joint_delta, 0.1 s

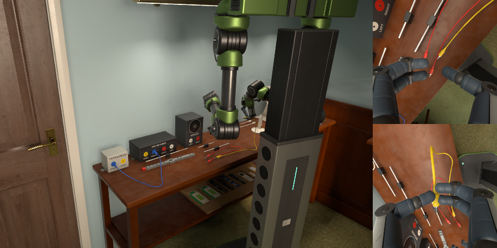R joints -22 -17 127 -22 -71 -161, 411 -153 206, 7 -13 -99, -100 0 -7, 1, tips 0 -8 126, 12 9 130, -12 11 130. L joints -16 -13 115 34 -110 64, 355 84 144, 20 -3 -98, -74 -66 -13, 21, tips 0 19 130, 12 -18 130, -12 -19 131. Torso joints 789. Base. Camera -979 873 820, 85 -37 -37, -39 -92 2

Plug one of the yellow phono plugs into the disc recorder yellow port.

R611502538476480468499t500520482i500482487m500480487 L424542448514495520501t500500500i500499500m500499500 B500500500
